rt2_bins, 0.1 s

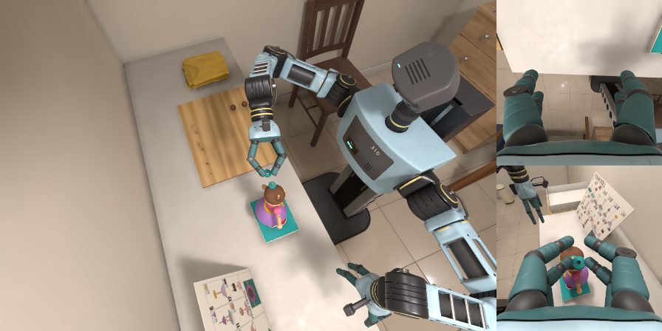R 487 -1 362, 25 84 -48, 96 -29 -1, 13, tips 19 -15 130, 19 14 130, -19 16 130, -19 -18 131. L 377 362 211, 0 0 -100, 0 -100 0, 112, tips 19 66 131, 19 -66 131, -19 -66 131, -19 66 131. Base. Camera 635 244 945, -16 -43 -89, -92 39 -2

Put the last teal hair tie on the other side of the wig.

0 128 143 127 128 128 128 217 128 128 128 128 128 128 128 128 128 128 128 128 128 128 128 128 128 128 0 128 128 128 128 128 128 128 128 128 128 128 128 128 128 128
